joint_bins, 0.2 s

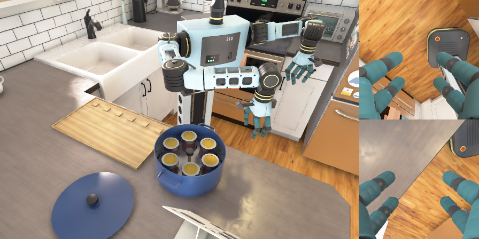R joints 91 20 -84 82 -91 96 75, 508 -51 175, 1 0 -100, -97 23 -1, 55, tips 19 -36 131, 19 36 131, -19 36 131, -19 -36 131. L joints 115 86 -96 135 -76 102 -43, 329 300 219, 0 0 -100, -5 -100 0, 38, tips 18 27 131, 19 -27 131, -19 -27 131, -19 27 131. Torso joints 781. Base. Camera 1011 -558 754, -72 29 -64, 37 93 1

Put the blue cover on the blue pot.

130 152 130 146 128 131 147 106 128 130 128 128 127 127 128 126 128 128 130 128 128 128 128 128 128 128 129 86 128 128 128 128 128 128 128 128 128 128 128 128 128 128 128 128
